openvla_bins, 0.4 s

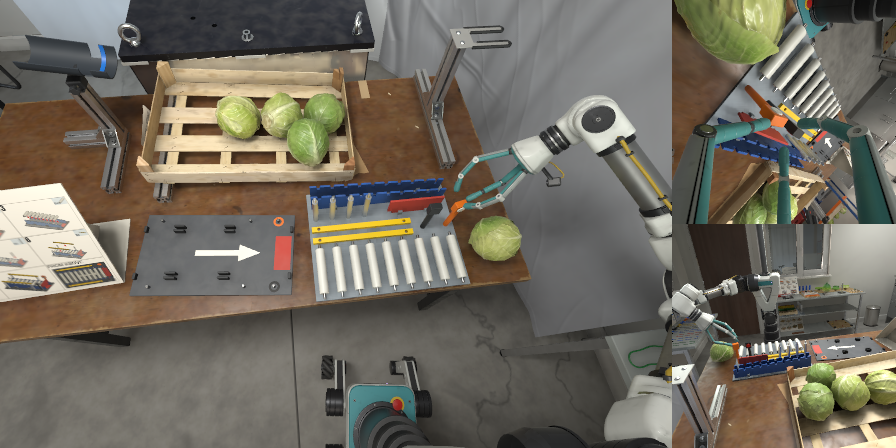R 329 -69 817, -63 50 60, -70 -2 -71, 43, tips 0 -28 200, 24 14 200, -24 14 200. Base. Camera 868, 3 -41 -91

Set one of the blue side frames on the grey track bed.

91 109 126 139 124 73 29 128 132 128 126 126 128 131 126 128 128 128 128
